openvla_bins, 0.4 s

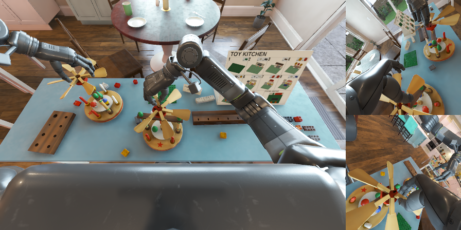R -64 -56 491, -8 40 91, -95 26 -19, 7, tips 15 34 124, 24 55 126, 6 57 125, -10 43 56, -22 42 51. L -378 -159 504, 0 46 89, -90 38 -20, 74, tips 15 -2 125, 24 -92 126, 6 -92 126, -10 -40 66, -21 -39 60. Base. Head 0 62. Camera 705, 0 -47 -88

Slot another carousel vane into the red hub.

128 129 131 124 131 134 0 128 128 128 128 128 128 128 128 128 128 128 128 128 128 128 128 128 128 128 128 128 198 128 128 128 128 128 128 128 128 128 128 128 128 128 128 128 128 128 128 128 128
